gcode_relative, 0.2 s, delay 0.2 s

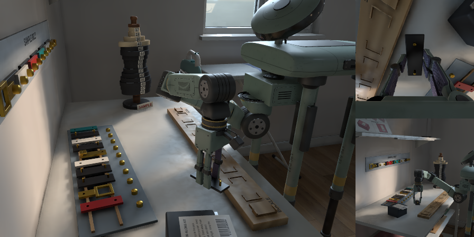R 535 326 85, 1 0 -100, 88 48 1, 39. Base. Camera 809 947 514, -26 -89 -37, -96 27 2

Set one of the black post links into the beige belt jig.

G91 G1 X-34.2 Y-1.5 Z-1.1 A-0.1 B-0.2 C-7.9 S29.7
